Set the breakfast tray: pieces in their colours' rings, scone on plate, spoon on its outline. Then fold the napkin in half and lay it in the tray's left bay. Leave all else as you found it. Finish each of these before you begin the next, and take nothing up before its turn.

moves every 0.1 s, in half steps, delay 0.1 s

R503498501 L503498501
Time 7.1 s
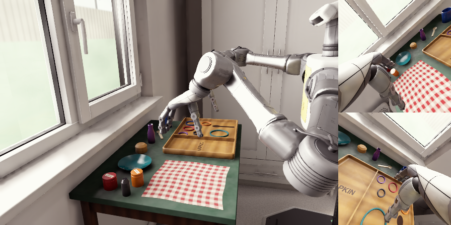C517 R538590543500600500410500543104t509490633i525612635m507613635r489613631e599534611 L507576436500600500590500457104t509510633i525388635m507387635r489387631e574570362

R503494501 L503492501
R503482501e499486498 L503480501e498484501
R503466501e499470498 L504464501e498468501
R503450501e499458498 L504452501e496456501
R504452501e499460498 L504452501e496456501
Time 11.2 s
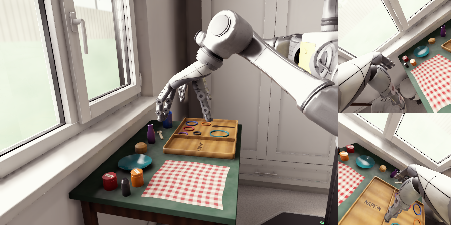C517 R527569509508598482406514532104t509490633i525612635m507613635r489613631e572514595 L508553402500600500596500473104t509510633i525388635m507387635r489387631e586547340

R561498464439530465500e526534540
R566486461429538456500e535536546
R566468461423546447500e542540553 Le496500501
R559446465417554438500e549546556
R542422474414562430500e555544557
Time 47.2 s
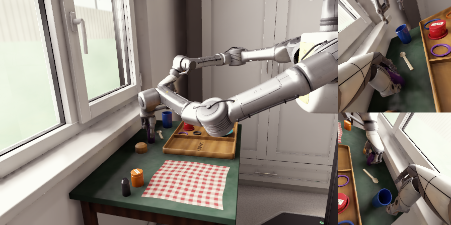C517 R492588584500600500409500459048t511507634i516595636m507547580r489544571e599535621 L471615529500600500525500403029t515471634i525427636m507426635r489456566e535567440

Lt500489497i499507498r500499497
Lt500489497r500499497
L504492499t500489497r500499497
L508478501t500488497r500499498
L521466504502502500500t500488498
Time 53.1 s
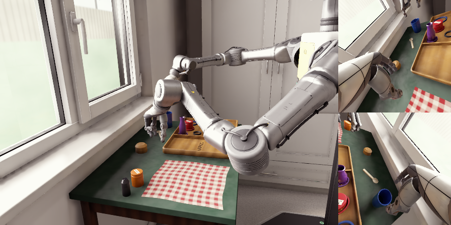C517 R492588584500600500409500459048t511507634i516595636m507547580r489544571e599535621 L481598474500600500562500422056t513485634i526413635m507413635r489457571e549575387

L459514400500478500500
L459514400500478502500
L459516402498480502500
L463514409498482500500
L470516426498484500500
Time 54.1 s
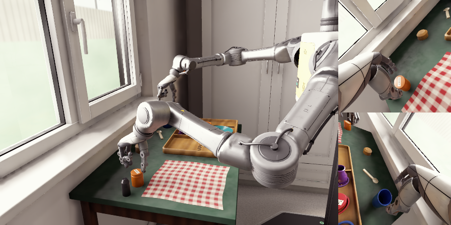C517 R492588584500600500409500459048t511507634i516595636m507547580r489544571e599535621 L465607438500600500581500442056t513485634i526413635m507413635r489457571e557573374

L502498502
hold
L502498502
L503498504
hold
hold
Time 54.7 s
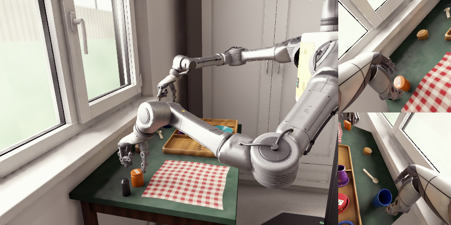C517 R492588584500600500409500459048t511507634i516595636m507547580r489544571e599535621 L465607438500600500581500442056t513485634i526413635m507413635r489457571e557574374

L502498502
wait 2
L504506499
L504514497
L504522497
L502524500t500497500i499502500m500502500
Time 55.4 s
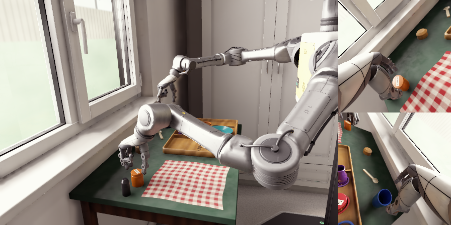C517 R492588584500600500409500459048t511507634i516595636m507547580r489544571e599535621 L465610438500600500581500442056t513485634i526413635m507413635r489457571e558575374

L502524500500500498500t500496500i499501500m500501500
L502520502t501492500i499503500m500503500r500500498
L502516502t500498500i500503500m500503500r500499500
L502510500t501496500i500505500m500505500r500500501
L502504500i501505500m500505500r500500501
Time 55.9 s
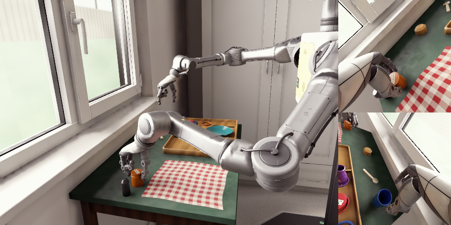C517 R492588584500600500409500459048t511507634i516595636m507547580r489544571e599535621 L465616438501600500581499442046t514479634i525417635m507417635r489456571e559577376

Lt499500500i500501500m500501500
Lt500495499i500503499m500503499r500500499
Lt501490499i499504500m500504499r500500497
Lt501487498i500506499m500506499r500500497
Lt500488498i500505499m500505499r500500497
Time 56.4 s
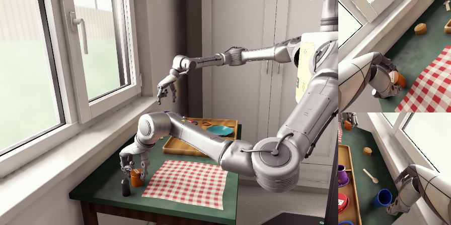C517 R492588584500600500409500459048t511507634i516595636m507547580r489544571e599535621 L465616438501600500581499442036t515474634i525422635m507421635r489457569e559577376

Lt500490498m500506499r500500497
Lt501488497i499507499m499508498r500500497
Lt501487497r500500497
Lt501487497r500499497
Lt501487497m500507498r500499497
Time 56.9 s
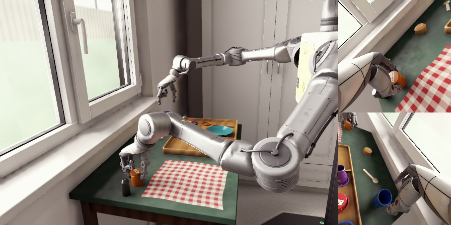C517 R492588584500600500409500459048t511507634i516595636m507547580r489544571e599535621 L465616438501600500581499442035t515474634i525423635m506422635r489456564e559577376

Lt501487497r500499497
Lt500487497
Lt500487497r500499498
L505492503t500487497
L508482513t500487497r500498499
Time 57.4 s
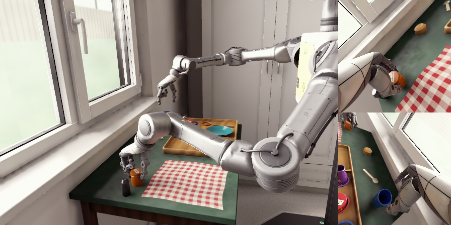C517 R492588584500600500409500459048t511507634i516595636m507547580r489544571e599535621 L466616438501600500581499442035t515474634i525423635m506422635r489455561e559577376

L517470527t500487497
L526460542t500487497
L535454559t500487497
L542456574t500487497
L548462585t500487497
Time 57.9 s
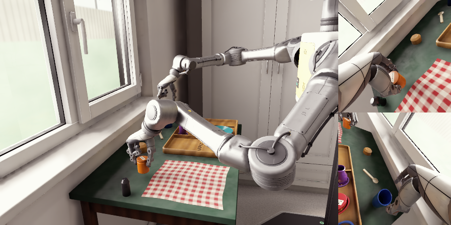C517 R492588584500600500409500459048t511507634i516595636m507547580r489544571e599535621 L473606451500600500581500442035t515474634i525423635m506422635r489453560e556577379

L551470590t500487497
L553474590t500487497
L553478590t500487497
L553478590t500487497
L553480590t500487497
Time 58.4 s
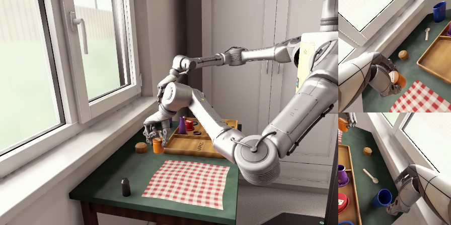C517 R492588584500600500409500459048t511507634i516595636m507547580r489544571e599535620 L487600475500600500581499442035t515474634i525423635m506422635r489453560e552581391

L554480592t500487497
L553480590t500487497
L551478590t500487497
L551478590t500487497
L553480590t500487497
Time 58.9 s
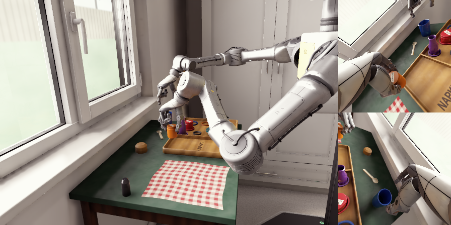C517 R492588584500600500409500459048t511507634i516595636m507547580r489544571e599535621 L501595500500600500581499442035t515474634i525423635m506422635r489453560e547584411

L553480590t500487497
L553478588t499487497
L553480588t499487497
L553480588t499487497
L553478588t499487497
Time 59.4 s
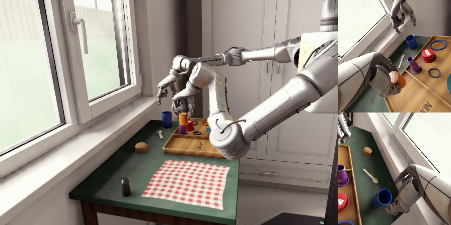C517 R492588584500600500409500459048t511507634i516595636m507547580r489544571e599535621 L515590525501600499581499442035t515474634i525423635m506422635r489453560e545583434

L553478588t499487497e497478582
L551480588t499487497e482454568
L553480588t499487497e468430559
L553478588t499487497e466418559
L553480588502502500500t499487497e471412562
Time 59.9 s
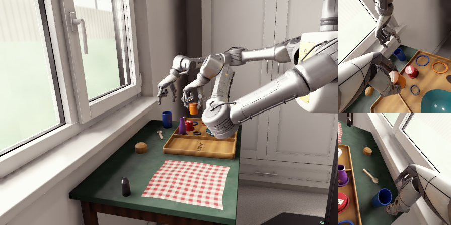C517 R492588584500600500409500459048t511507634i516595636m507547580r489544571e599535620 L529585550500600499581499442035t515474634i525423635m507422635r489453560e540569454

L553488586t499487497e480410567
L550504584t499487497e492420569
L547524581t499487497e515460568
L544548571t499487497e532502563
L535570557t499487497e537528548
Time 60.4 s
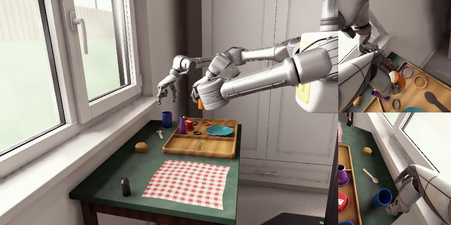C517 R492588584500600500409500459048t511507634i516595636m507547580r489544571e599535620 L542590572500600499581499441035t515474634i525423635m507422635r489453560e541555472

L524580540t499487497e534536530
L517578523t499487497e528538517
L510564512t499487497e522534508
L507546507t499487497e511516506
L504528501t499487497e503500504
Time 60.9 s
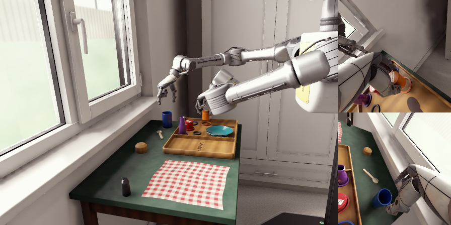C517 R492588584500600500409500459048t511507634i516595636m507547580r489544571e599534620 L546608580501600499581499441035t515474634i525423635m507422635r489453560e547562477

L502510500t499487497e501498504
Lt499487497e500498502
Lt499487497
Lt498487497
Lt498487497m501507498
Lt498487497
